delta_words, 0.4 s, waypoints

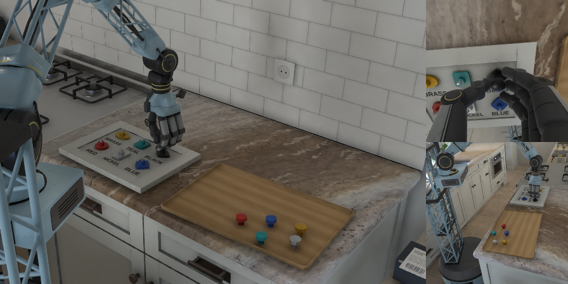R -143 928 1740, 1 100 -1, 70 -1 -72, 27, tips 0 -24 176, 30 18 176, 0 26 178, -30 17 176. Camera 1913, 1 47 88, 100 -2 0

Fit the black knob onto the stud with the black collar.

R right 2 down 2 away 2 cw 48 close 15t500507498i500500500m500488497r500501500
